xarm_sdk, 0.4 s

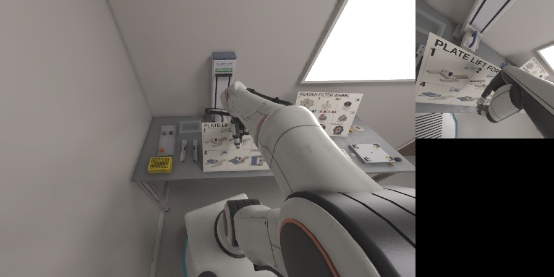R 379 -150 233, -34 -1 -94, 71 -66 -25, 7, tips 22 47 177, 22 88 178, 10 64 89, -14 61 80, -31 59 73. Base. Camera 14 132 767, 62 -20 -76, -31 -95 0
arm.set_servo_cartesian([378.8, -149.7, 233.4, -165.4, 13.3, 50.9])
arm.set_gripper_position(47)
arm.move_thumb(22.4, 46.9, 176.5)
arm.move_index(22.3, 87.7, 178.0)
arm.move_middle(9.7, 63.7, 89.0)
arm.move_ring(-14.3, 60.6, 79.5)
arm.move_little(-31.1, 59.3, 72.6)
base.move(0.0, 0.0, 0.0)

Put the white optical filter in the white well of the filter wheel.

arm.set_servo_cartesian([345.6, -245.5, 235.0, -170.0, 9.6, 44.9])
arm.set_gripper_position(0)
arm.move_thumb(23.6, 56.0, 174.3)
arm.move_index(23.8, 78.8, 175.0)
arm.move_ring(-14.8, 60.5, 79.7)
arm.move_little(-30.4, 59.0, 72.9)
base.move(0.1, 0.1, 0.0)
